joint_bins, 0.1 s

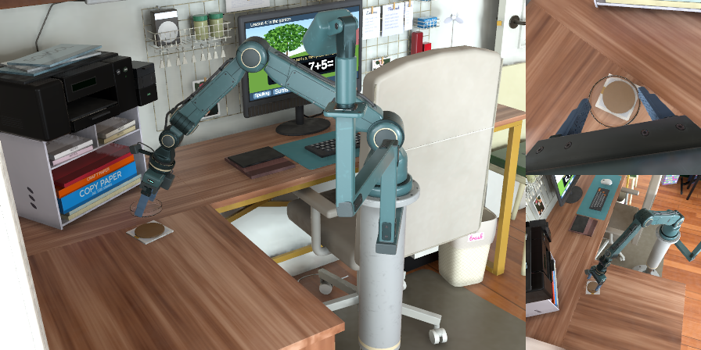R joints -5 54 85 0 16 0, 636 61 92, 44 4 -90, 9 -100 0, 86. Camera -127 1461 851, 26 -88 -41, -96 -27 -5

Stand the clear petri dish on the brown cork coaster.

128 128 127 128 128 128 193
